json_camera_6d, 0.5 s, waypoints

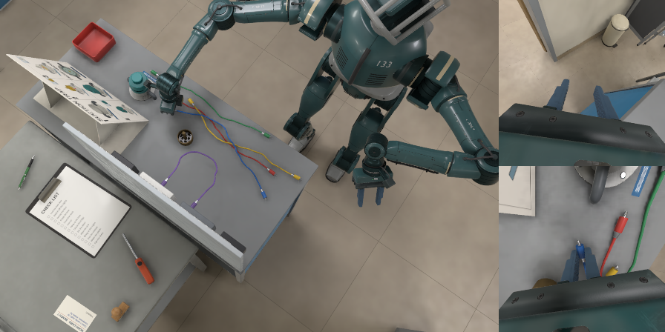R -292 -218 1685, -9 27 96, 19 -94 29, 13. L 380 113 1407, 6 82 57, -99 10 -4, 47. Base. Camera 2431, 2 -30 -95
{"right": {"position": [-0.292, -0.218, 1.685], "rotation": [-0.977, -0.209, -0.030, 0.192, -0.939, 0.286], "gripper": 0.013}, "left": {"position": [0.380, 0.113, 1.407], "rotation": [0.090, 0.565, -0.820, -0.994, 0.097, -0.042], "gripper": 0.047}, "base": [0.000, 0.000, 0.000]}

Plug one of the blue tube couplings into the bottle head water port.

{"right": {"position": [-0.293, -0.216, 1.690], "rotation": [-0.977, -0.211, -0.032, 0.193, -0.939, 0.285], "gripper": 0.000}, "left": {"position": [0.381, 0.113, 1.407], "rotation": [0.090, 0.565, -0.820, -0.994, 0.097, -0.042], "gripper": 0.047}, "base": [0.000, 0.000, 0.000]}
